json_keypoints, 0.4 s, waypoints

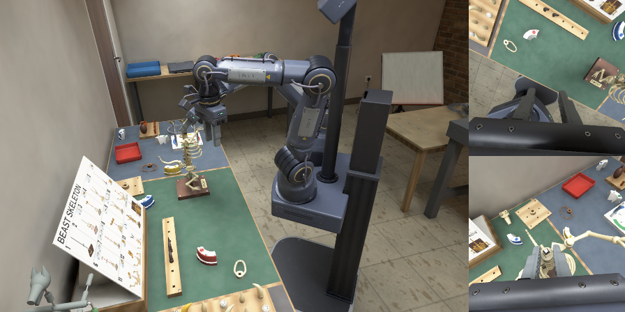R 529 188 309, 66 12 -74, 17 -98 0, 19. L 281 372 392, 0 0 -100, 89 -45 0, 37. Base. Camera -184 1118 849, 40 -76 -51, -90 -44 -5
{"right": {"points": [449.4, 174.4, 398.3, 525.3, 207.5, 309.3, 532.1, 168.9, 309.4]}, "left": {"points": [281.5, 373.1, 512.3, 306.8, 359.5, 392.3, 255.6, 385.5, 392.3]}, "base": [0.0, 0.0, 0.000]}

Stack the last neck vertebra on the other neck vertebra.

{"right": {"points": [450.3, 174.3, 389.2, 524.9, 214.9, 300.2, 534.3, 161.6, 300.2]}, "left": {"points": [281.7, 373.2, 512.2, 306.9, 359.7, 392.2, 255.7, 385.7, 392.3]}}
